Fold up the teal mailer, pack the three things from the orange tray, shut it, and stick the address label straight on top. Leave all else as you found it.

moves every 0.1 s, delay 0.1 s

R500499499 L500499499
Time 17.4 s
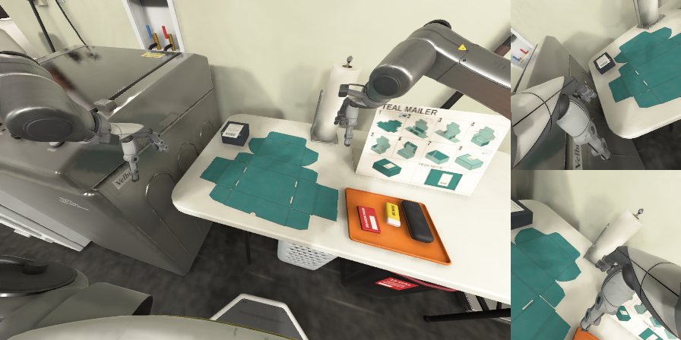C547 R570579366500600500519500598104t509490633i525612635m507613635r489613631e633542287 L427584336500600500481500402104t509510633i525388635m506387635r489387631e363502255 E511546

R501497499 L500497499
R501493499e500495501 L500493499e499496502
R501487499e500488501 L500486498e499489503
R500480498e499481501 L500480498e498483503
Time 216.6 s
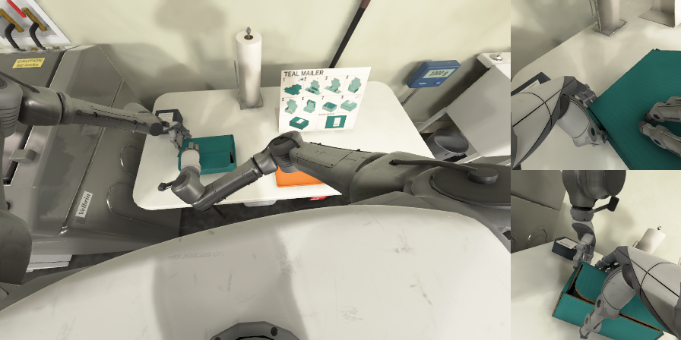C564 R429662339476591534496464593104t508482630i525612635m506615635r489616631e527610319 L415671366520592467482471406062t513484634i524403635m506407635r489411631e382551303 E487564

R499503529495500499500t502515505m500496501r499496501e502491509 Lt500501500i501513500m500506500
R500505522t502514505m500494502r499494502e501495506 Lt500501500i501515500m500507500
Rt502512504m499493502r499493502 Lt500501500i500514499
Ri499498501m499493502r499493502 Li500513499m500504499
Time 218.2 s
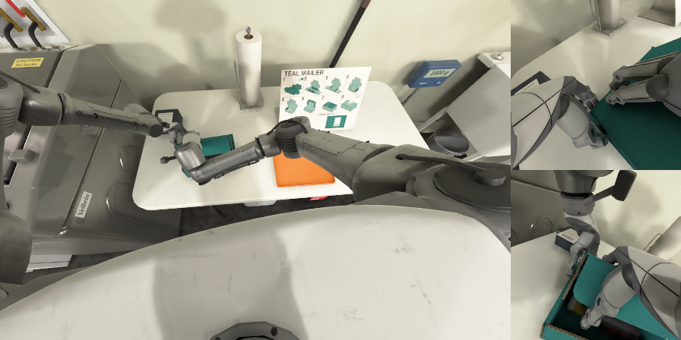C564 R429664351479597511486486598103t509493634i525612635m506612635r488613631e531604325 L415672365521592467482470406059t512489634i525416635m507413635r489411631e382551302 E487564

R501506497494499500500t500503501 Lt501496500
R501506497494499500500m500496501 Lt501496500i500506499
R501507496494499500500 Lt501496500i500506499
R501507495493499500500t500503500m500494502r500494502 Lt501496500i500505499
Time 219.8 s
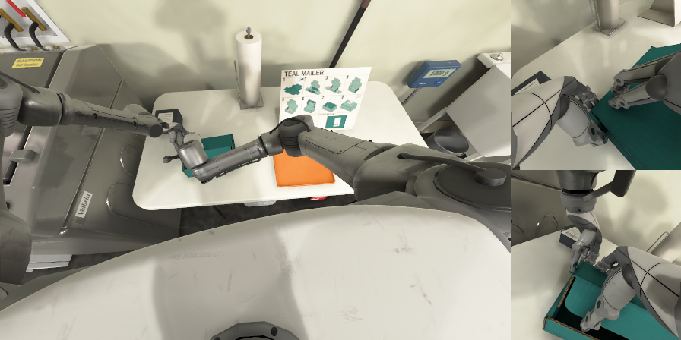C564 R429664350477597511482484597102t509490632i524608636m506607636r489607633e534605326 L415671365521592467482470406058t512486635i525413636m506411635r489411631e382551303 E487564

R505499494505501502500m500498500r500499500e501502498 Li500502500
R503499495504501501500m501500500r500502499
Rm500502500r499503499 Lt501496499i500501499
R501500499501500500500m500503500r499506499
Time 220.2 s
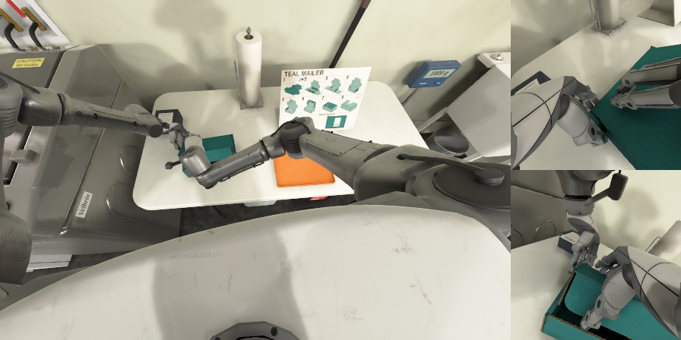C564 R430664348476595517483478596101t509491633i525612635m507606637r489606633e534606325 L415672365520592467482470406058t512486635i525413636m506411635r489411631e382551303 E487564

Rm500505499r500505499
Rm500505499r500504499
Rm500504499
R502500499498499500500 Li499501500
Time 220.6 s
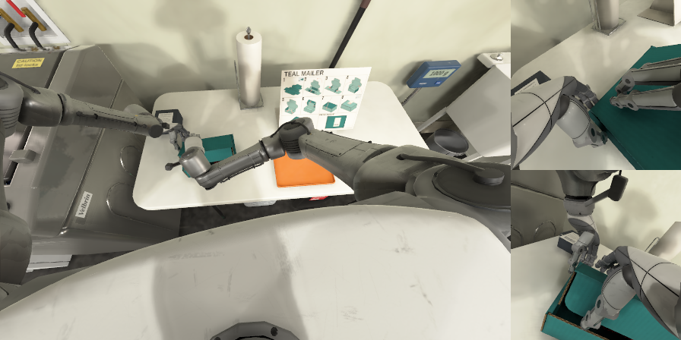C564 R430664348476595518483477596104t509491633i525612635m507611636r489613631e534606325 L415672365520592467482470406058t513486634i525412635m506411635r489411631e382551303 E487564

R503501497496499500500
R503502496495498499500
R502502496495498499500
R501502497496499499500 Lt500497500
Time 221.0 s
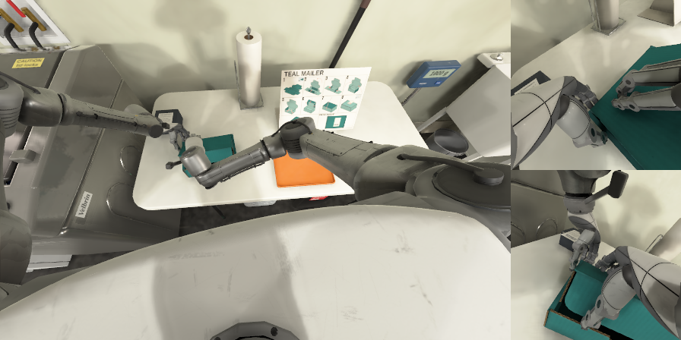C564 R431665347476596512481483597104t509492633i525612635m507614635r489614631e535605325 L415672365520592467482470406058t513486634i524412635m506411635r489411631e382551303 E487564

R500502497496499499500
R500503497495499499500m500497500
R500503497495499499500r500498501 Li501501501
R500504497495499499500
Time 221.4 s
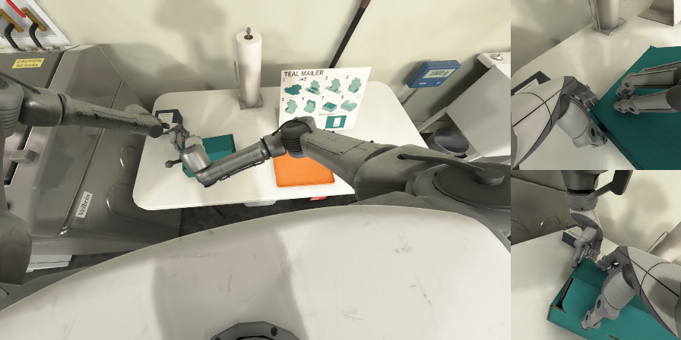C564 R431665346477597507480488597104t509491633i525612635m507616634r488615630e535605326 L415672365520592467482470406058t513486634i524412635m506411635r489411631e382551303 E487564

R500504496495499499500m500494501r500496501
R500505496495499499500m500493502 Lt500498500i500502500
Rm500492502r500495502
Rm500491503r500494502 Lt500498501
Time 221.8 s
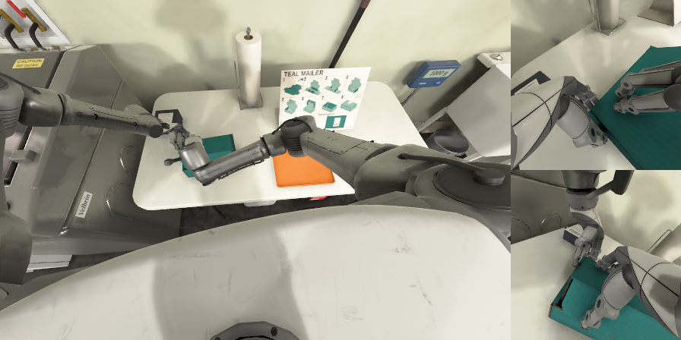C564 R431665346479598505480491597104t509492633i525613635m506617634r488616630e534605326 L415672365520592467482470406058t513486634i525412636m506411635r489411631e382551303 E487564

Rm500490503
Rm500489503r501493502
R501505498499499501500m500488503r501493502
R501504499503500502500i500498501m500488503r501492502
R501503499505500502500i500499500m500488502e500502499 Lt501497499
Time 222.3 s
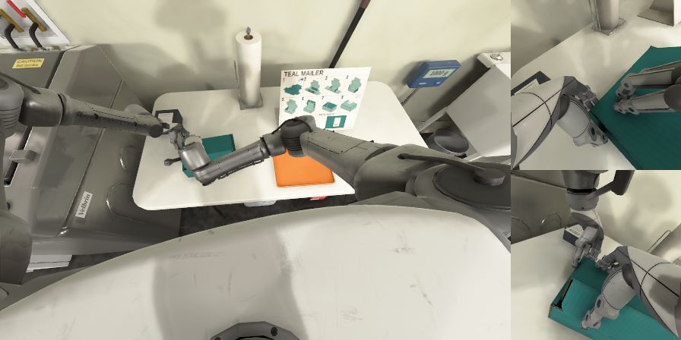C564 R431665346478597507480488597104t509491633i525612635m506615635r489614631e535605326 L415672365520592467482470406059t512487635i525412636m506411635r489411631e382551303 E487564

R501502500505501502500m500489502 Li500502499
R501501501503500501500i500501500m500490501r500495501
R501502501i500501500
R501503502499500500500m500494500r499499500 Li500502500
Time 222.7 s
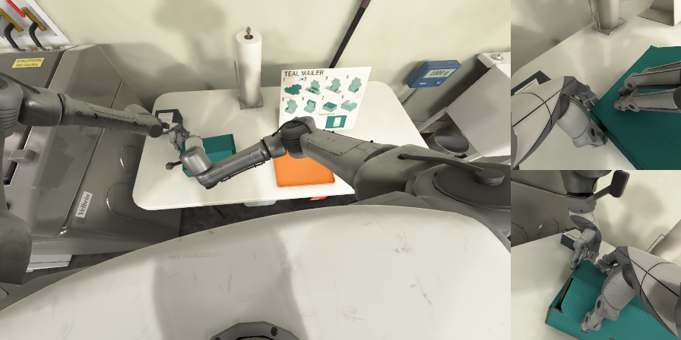C564 R431664347476596513480482596104t509488632i525612635m507609637r489609632e535605326 L415672365520592467482470406059t513486634i525411635m506411635r489411631e382551303 E487564

R501504501497500500500m500496500r499500500
R500505500496499499500m499497500r499502500
R500506500495499499500m499497500
R501507500495499499500m499497500r500502500
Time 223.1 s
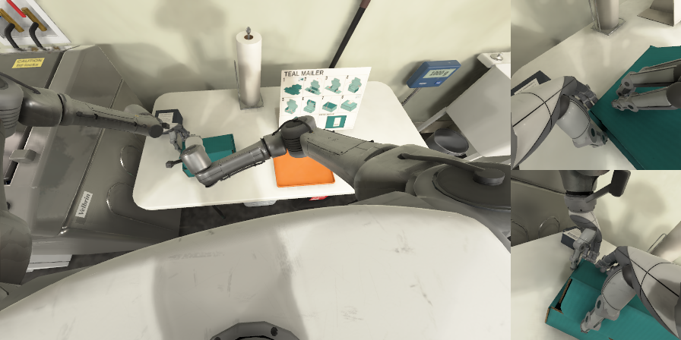C564 R430665347477597510480485597104t509488632i525612635m507610635r489611632e535605326 L415672365520592467482470406059t513486634i525411635m506411635r489411631e382551303 E487564

Rr500501500 Lt500498500
Rm499496502r500501500
Lt500499501
Li500504501
R501505499498500500500
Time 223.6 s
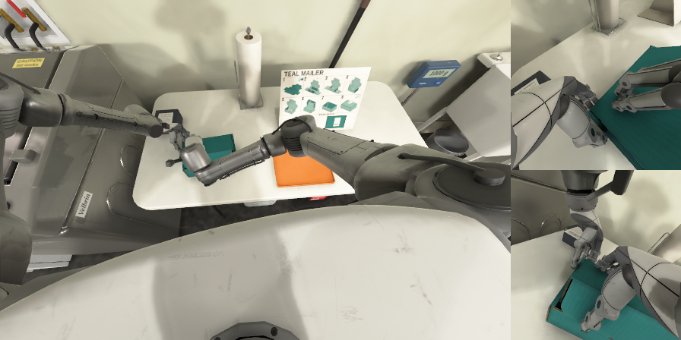C564 R431665347477597508479487597104t509489632i525612635m507613635r489614632e535605327 L415672365520592467482470406059t512486634i525411635m506411635r489411631e382551303 E487564

R502502499502501501500
R503499498506502502500m499494502r499499500
R503496497509502503500
R503495497511502503500 Li500503499
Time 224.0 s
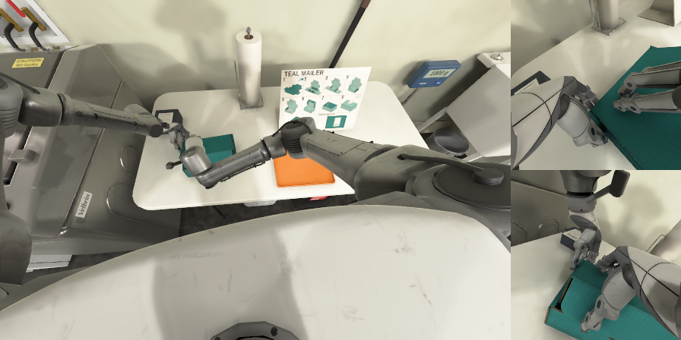C564 R431664347476596516482479596104t509489632i525612635m506608637r488613632e535606325 L415672365521592467482470406059t512487635i525412636m506411635r489411631e382551302 E487564

R503495498512502503500m500502499r501501500e497504496 Lt500498499
R503496499512503503500m501504499e496503496
R503497500510502503500m501504499
R502498499508501502500 Li500502500
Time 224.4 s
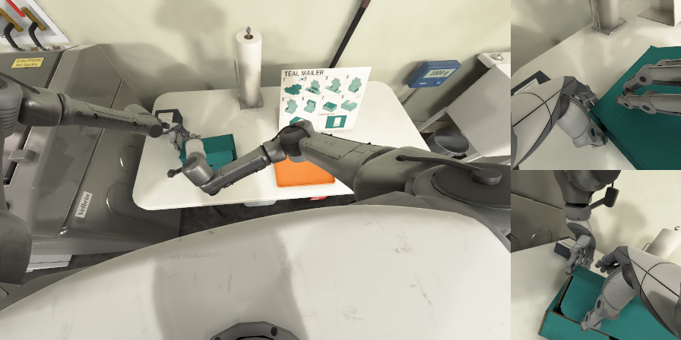C564 R432662347473591532486464592104t509490632i525612635m507611636r489614632e535608323 L415672365521592466482470406059t512487634i525412635m506411635r489411631e382551302 E487564

hold
R501499500m500501500
hold
R501499500 Lt500498500
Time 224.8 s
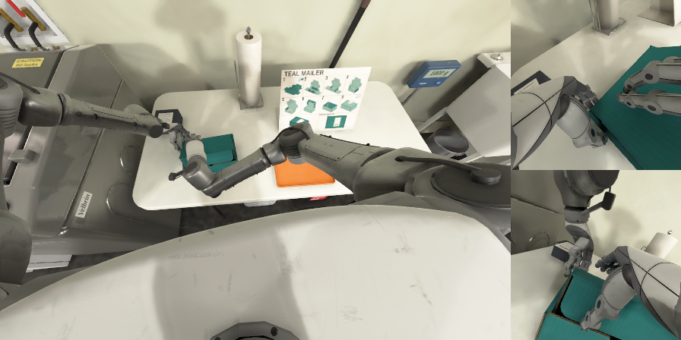C564 R432662347472590535486461591104t509490632i525612635m507613636r489614632e534609322 L415672365521592467482470406059t512487634i525412635m506411635r489411631e382551302 E487564

Ri501504499m500490500r500494500
Ri501502499m500486501r500491501
Ri501502499m500488500r500491501
Ri501503499m500493499r500492500
Rr500494500
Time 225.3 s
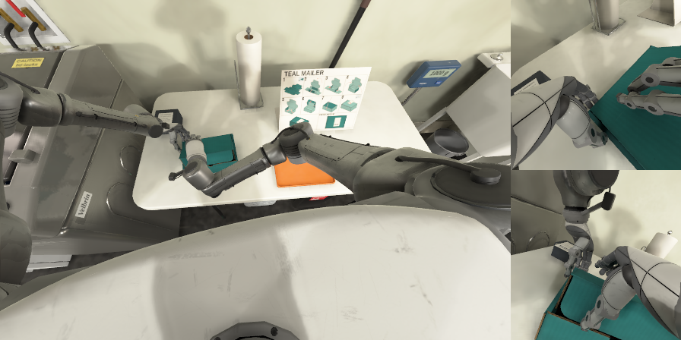C564 R432662347472590535486461591098t509490632i526611635m507599636r489604632e534609322 L415672365521592467482470406059t512487634i525412635m506411635r489411631e382551302 E487564

Rr500495499
Ri500501500r500496499 Lt500497500
Ri500499500 Lt500497501i499503500
hold
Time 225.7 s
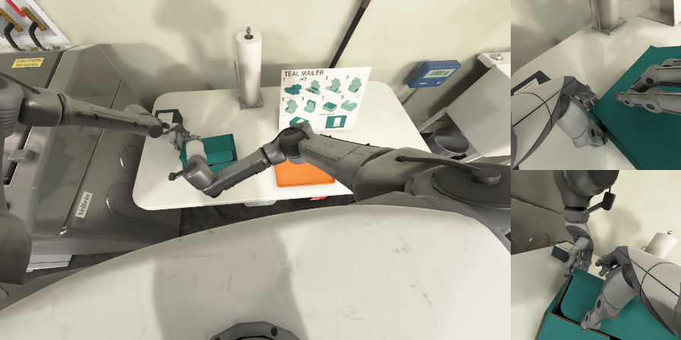C564 R432662347472590535486461591099t509490632i526615634m507597635r489597631e534609322 L415672365521592467482470406059t512487634i525412635m506411635r489411631e382551302 E487564

Ri500496501
Ri499494502
Ri499494501 Li500503500
hold
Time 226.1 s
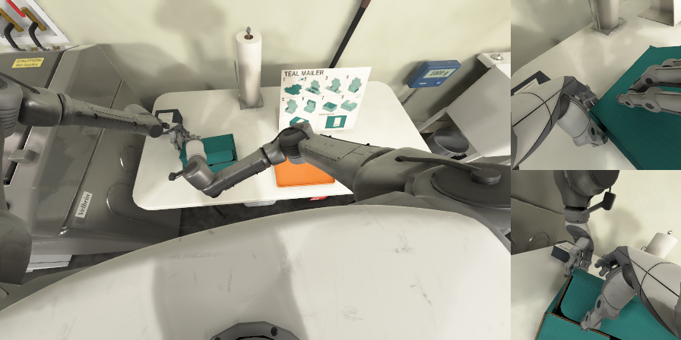C564 R432662347472590535486461591096t509490632i526609636m507597635r489597631e534609322 L415672365521592466482470406059t512486635i524412635m506411635r489411631e382551302 E487564

R501500500499500500500i500498500
R500501502495499499500i500495500
R500503503491498498500i500494501 Lt500498499
R499503504490497497500i500495500
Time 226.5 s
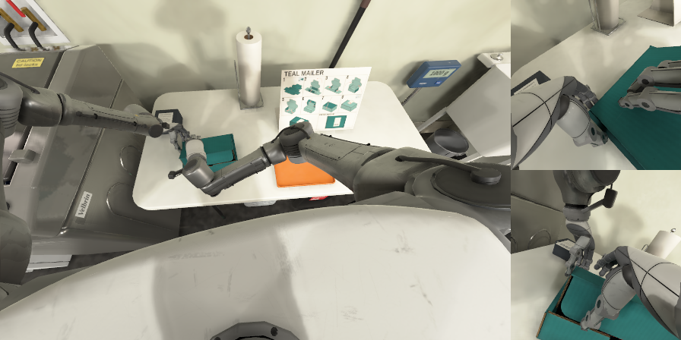C564 R431663347473592528485467593093t509491633i525603636m507597635r489597631e535608323 L415672365521592466482470406059t512486634i524412635m506411635r489411631e382551302 E487564

R499503504489497497500i500495500 Li501503500
R500503503490498498500e500492507
R500504502491498498500i499497500
R500504500492498498500m499497501r499501501
